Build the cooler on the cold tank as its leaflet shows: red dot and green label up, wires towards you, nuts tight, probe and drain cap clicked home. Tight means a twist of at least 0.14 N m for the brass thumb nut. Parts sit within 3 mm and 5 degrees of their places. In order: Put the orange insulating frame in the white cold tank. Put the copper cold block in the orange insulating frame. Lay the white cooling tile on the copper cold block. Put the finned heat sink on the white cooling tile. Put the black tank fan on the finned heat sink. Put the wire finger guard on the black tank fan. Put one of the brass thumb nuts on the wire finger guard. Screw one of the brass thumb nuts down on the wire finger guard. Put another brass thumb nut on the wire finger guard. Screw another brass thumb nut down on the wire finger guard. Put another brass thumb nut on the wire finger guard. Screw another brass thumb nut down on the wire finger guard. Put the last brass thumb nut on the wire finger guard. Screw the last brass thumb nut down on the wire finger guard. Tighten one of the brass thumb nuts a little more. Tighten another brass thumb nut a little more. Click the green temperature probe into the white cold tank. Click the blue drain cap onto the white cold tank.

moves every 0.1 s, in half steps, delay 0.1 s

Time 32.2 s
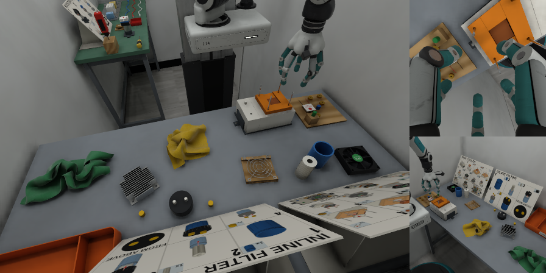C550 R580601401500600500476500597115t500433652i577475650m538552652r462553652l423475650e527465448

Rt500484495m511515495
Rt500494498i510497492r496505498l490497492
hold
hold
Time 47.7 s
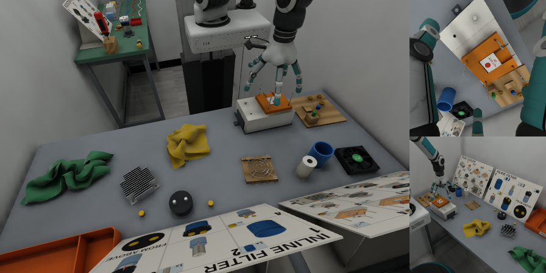C550 R556602389499600500598501520158t500411646i613464629m552572647r448572647l389464630e519464447

hold
R492498498t500504500m499499499r501498500l499500499
R468490482500502500500t500508500m497496500r504495500
R437484464500506500500t500510500m495494500r505493500
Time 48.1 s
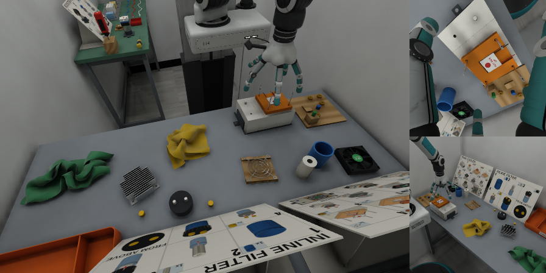C550 R555601389499600500598501520158t500413647i613464629m552572647r448571647l389464631e518464447

R412490446499512498500t500511500m494492500r506492500
R397502437500514500500t500508500m494492500r506492500
R389510433500516500500t500506500m494491500r506492500
R389514433498518501500t500505500m498496500r503496500
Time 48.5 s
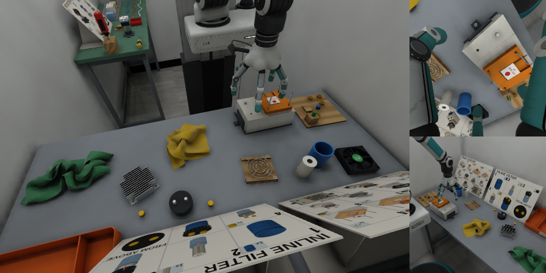C550 R536600377500600501599500512135t500425647i613464629m545562647r455561647l390464632e514464443

R389516433498518501500t500505500m498496500r503496500
R390518434499518503500t500500501m498498500
R390518434499518503500t500509501i497500502m491488500r509488500l500500499
R390518434498520501500t500498500i500499500m499499500r501499500l497499497
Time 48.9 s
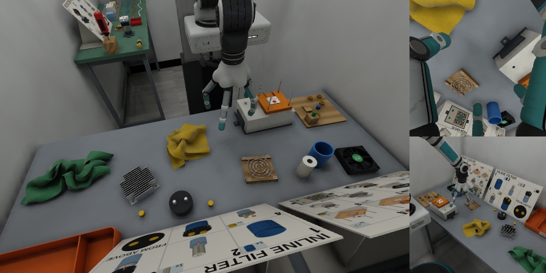C550 R513604363501600501600499498124t500429647i612464630m542557647r459556647l390464632e508468431

R389518435498520501500t500501499m501501500l497499497
R389518435499520503500t500498499
R390518434499520503500l496499496
R392518433497520502500
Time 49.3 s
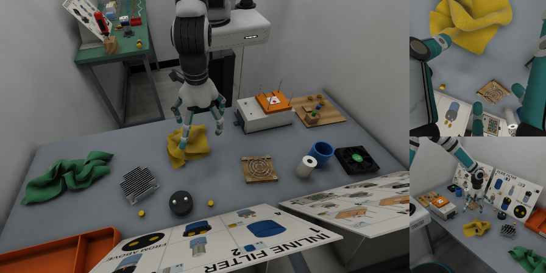C550 R489608349501600501599499484121t500431647i613463629m541556647r460555647l390464632e499475419

R390518434497518502500
R390520434498518501500l498499498
R393524435499518503500
R396530435499518503500
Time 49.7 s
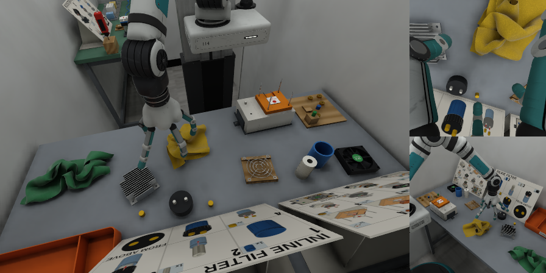C550 R466612335501600500595499470121t500431647i613463629m541556647r460555647l390464632e488486408

R398540439498516501500l496499496
R406548444498514501500
R431554458498510501500
R458554474498508501500
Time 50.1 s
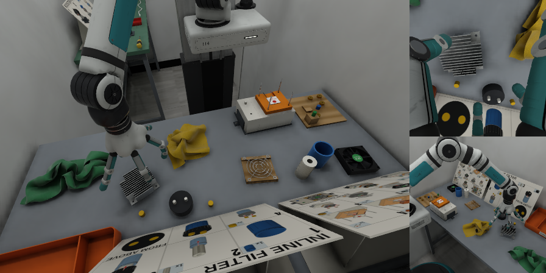C550 R445622323500600501592500460121t500431647i613463629m541556647r460555647l389464631e477501398

R482534490
R496510498
hold
hold
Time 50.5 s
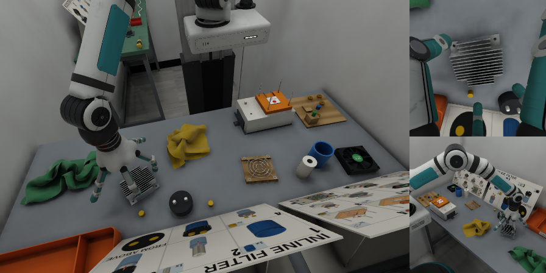C550 R441628321500600500591500457121t500431647i613463629m541556647r460555647l389464631e475506396

hold
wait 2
R504498502
hold
hold
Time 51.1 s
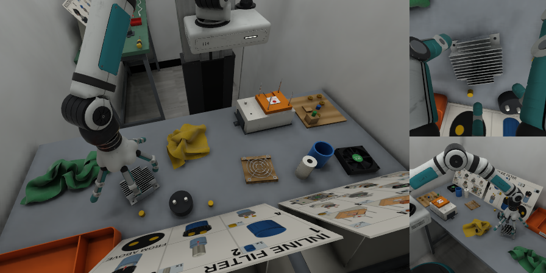C550 R442628320500600500591500458121t500431647i613463629m541556647r460555647l389464631e476505396

hold
R501520502
R502544503
R502554503
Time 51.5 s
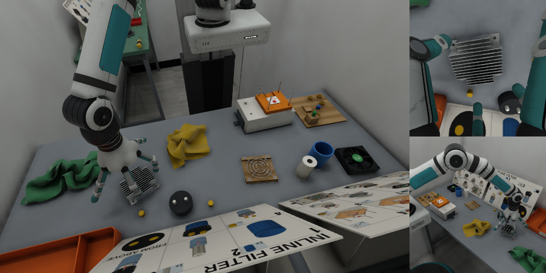C550 R442631321500600500591500458121t500431647i613463629m541556647r460555647l389464631e475508395

R501548502
R501536502
R501524502t500502500m499499500r501499500l498499498
Rt500505500m497497500r503496500
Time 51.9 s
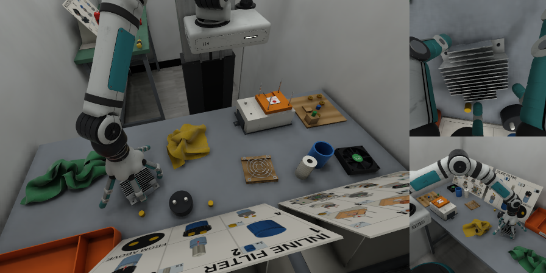C550 R442641320500600500591500458121t500431647i613463629m541556647r460555647l389464631e474513392

Rt500508500m495494500r505493500
Rt500510500m494492500r506491500
Rt500508500m494491500r507491500
R501498502t500494500m493491500r507491500
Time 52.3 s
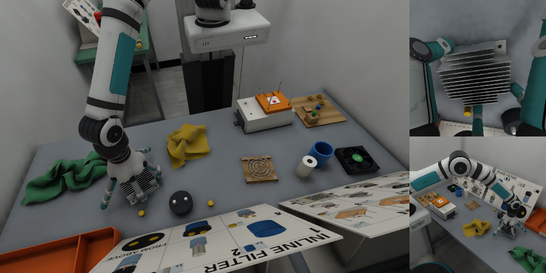C550 R442641321500600500591500458105t500439647i613463629m536550647r465548647l389464631e474514392

Rt500497500m499499500r501498500
Rt500504500i498501502m497498500r503497500l501500501
Rt500513499i494502505m497498499r503496499l504501504
Ri493503506m497496499r503495499l507502506
